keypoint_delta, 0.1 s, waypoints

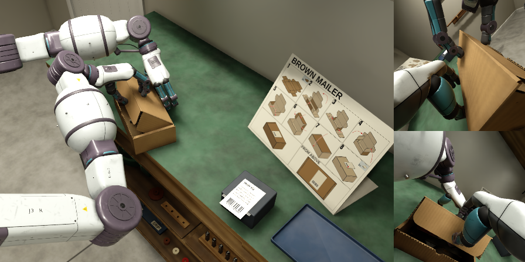R -216 868 973, 29 95 12, 87 -31 39, 44, tips 21 25 154, 29 89 154, 6 90 155. L -124 952 1048, 20 98 -4, -47 13 88, 68, tips 20 -14 153, 30 -103 155, 6 -102 155. Base. Camera 1866, -1 73 68, 100 1 0

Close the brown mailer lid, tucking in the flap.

R496513497504499502497501498t500503500i501500501m500500500 L501501501498500499501499500t504500501i500500500m500500500 B500500500
